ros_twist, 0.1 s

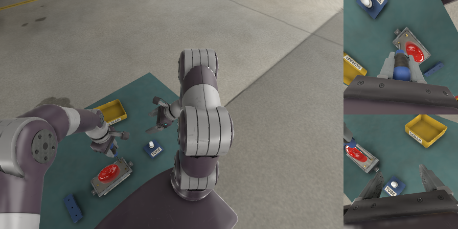R 384 -257 179, 51 52 -68, 72 -69 1, 85. L 373 -50 195, -3 1 -100, -56 83 2, 30. Base. Camera -4 -50 857, 43 -38 -82, -66 -75 0

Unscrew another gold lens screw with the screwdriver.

right_twist: {linear: {x: 0.000, y: 0.000, z: 0.000}, angular: {x: 0.00, y: 0.00, z: 0.00}}
right_gripper: {position: 0.085}
left_twist: {linear: {x: -0.001, y: 0.004, z: 0.001}, angular: {x: -0.01, y: 0.00, z: -2.18}}
left_gripper: {position: 0.021}
cmd_vel: {linear: {x: 0.000, y: 0.000}, angular: {z: 0.00}}
